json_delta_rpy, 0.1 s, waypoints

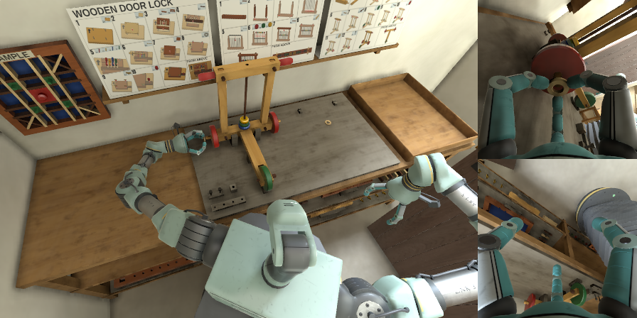R 425 -319 990, 1 0 -100, -71 70 0, 118, tips 0 -67 147, 58 33 147, -58 33 147. L 526 455 884, 63 -78 -2, 1 -1 100, 31, tips 0 25 131, 20 -11 131, -20 -11 132. Base. Camera -96 54 1780, 53 19 -83, 36 -93 2

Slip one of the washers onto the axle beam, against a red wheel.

{"right": {"position": {"x": -0.2, "y": -0.3, "z": 0.0}, "rotation": {"roll": 0.0, "pitch": -0.1, "yaw": 0.0}, "thumb": {"thumb_x": 0.0, "thumb_y": -0.8, "thumb_z": 0.0}, "index": {"index_x": 0.7, "index_y": 0.1, "index_z": -0.2}, "middle": {"middle_x": -0.5, "middle_y": 0.5, "middle_z": -0.1}}, "left": {"position": {"x": 6.0, "y": -6.0, "z": 0.0}, "rotation": {"roll": -0.5, "pitch": -0.1, "yaw": 0.1}, "grip": 0.12, "thumb": {"thumb_x": 0.0, "thumb_y": -3.6, "thumb_z": -2.0}, "index": {"index_x": -6.4, "index_y": 3.0, "index_z": -3.4}, "middle": {"middle_x": 6.1, "middle_y": 3.1, "middle_z": -3.7}}, "base": {"forward": 0.1, "left": -0.5, "turn_left": 0.0}}
